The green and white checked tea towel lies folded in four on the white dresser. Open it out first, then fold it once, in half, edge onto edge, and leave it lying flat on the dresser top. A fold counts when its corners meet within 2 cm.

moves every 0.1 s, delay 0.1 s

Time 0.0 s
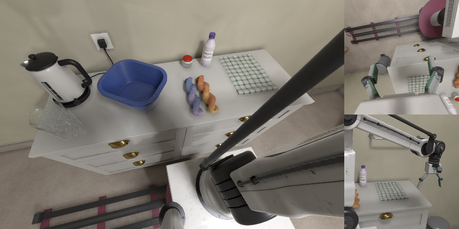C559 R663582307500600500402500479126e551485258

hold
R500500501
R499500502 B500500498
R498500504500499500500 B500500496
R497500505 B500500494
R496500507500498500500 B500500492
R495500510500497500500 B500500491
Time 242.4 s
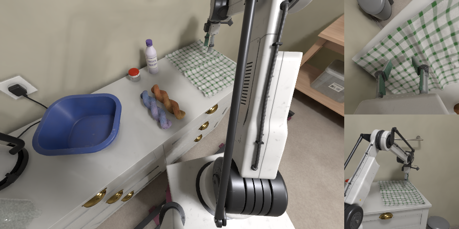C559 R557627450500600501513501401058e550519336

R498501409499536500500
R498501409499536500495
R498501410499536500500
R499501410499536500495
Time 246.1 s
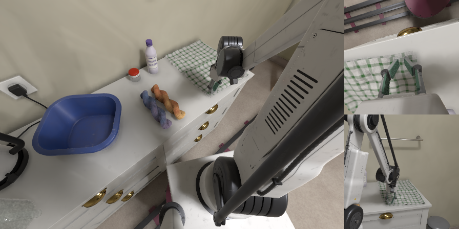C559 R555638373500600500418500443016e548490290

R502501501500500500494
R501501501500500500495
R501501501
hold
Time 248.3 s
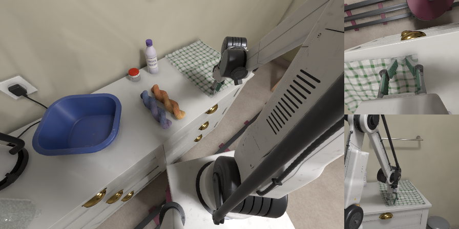C559 R559638371500600500421500439030e549490290

hold
R500501500500500500508
hold
hold
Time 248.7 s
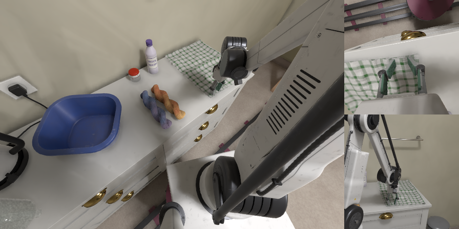C559 R559638371500600500421500439040e549490290

hold
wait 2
R502501495500499500500
R505501491500498500500
R507501487500497500500
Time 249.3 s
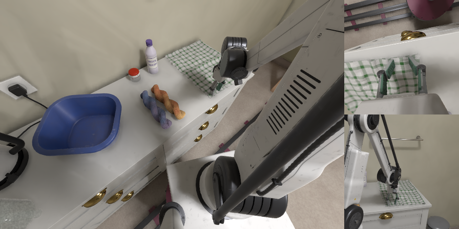C559 R559638371500600500421500439042e549490290

R507501486500497500500
R505501489
hold
hold
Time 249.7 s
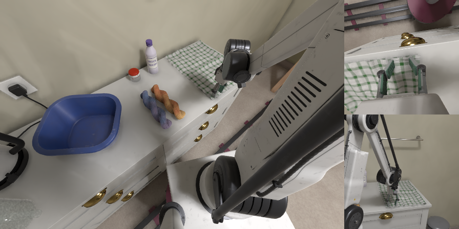C559 R561638367500600500422500437042e550489287

R501501499
hold
hold
R501491500
R502480500500500500507
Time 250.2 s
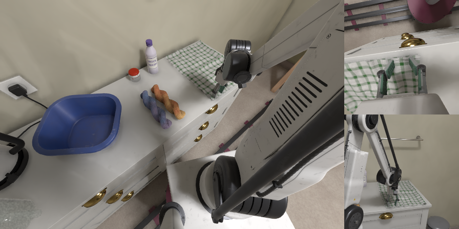C559 R561638367500600500423500437042e550489287

R506469500
R513461501500500500522
R524455502
R535450503500500500538
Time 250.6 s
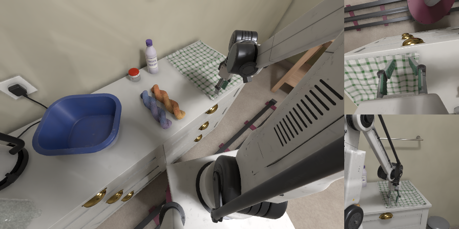C559 R563629367500600500423500437042e549487279

R542446503
R545445504501500500540
R545446504501500499539
R542449503500500499532
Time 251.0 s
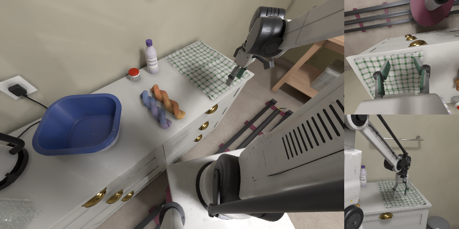C559 R576612368499600500423499437076e549485267

R535458502500500499500
R527468502
R517481501
R509490501
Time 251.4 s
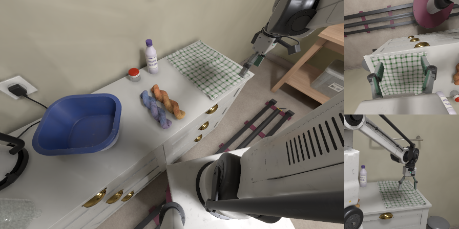C559 R586599369500600500423500437100e548485262

hold
hold
hold
hold
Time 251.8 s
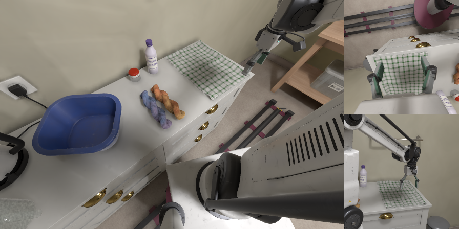C559 R588597369500600500423500437100e548485261

hold
hold
hold
hold
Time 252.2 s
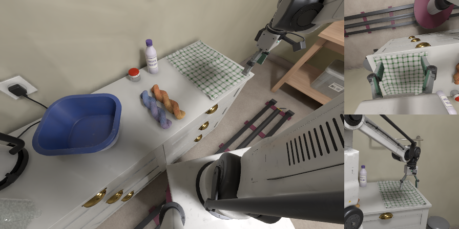C559 R588597369500600500423500437100e548485261

hold
hold
hold
hold
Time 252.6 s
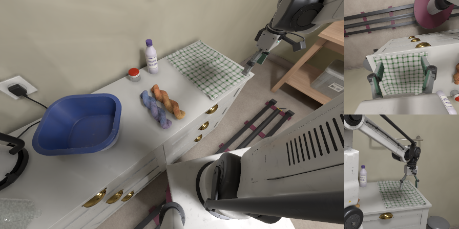C559 R588597369500600500423500437100e548485261

done
